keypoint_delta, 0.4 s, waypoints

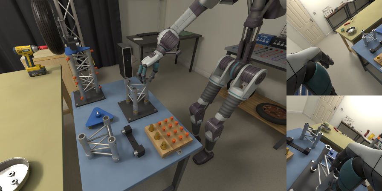R 19 392 685, -16 98 -8, -87 -18 -45, 18, tips 21 38 152, 34 76 154, 9 77 155. L 372 154 138, 0 100 0, 93 0 36, 119, tips 21 13 152, 30 -130 154, 6 -130 154. Base. Camera 1283, 0 60 80, 100 1 0

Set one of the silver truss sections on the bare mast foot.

R501511500485497493510502506t502524492i497486495m499484492 L500500500
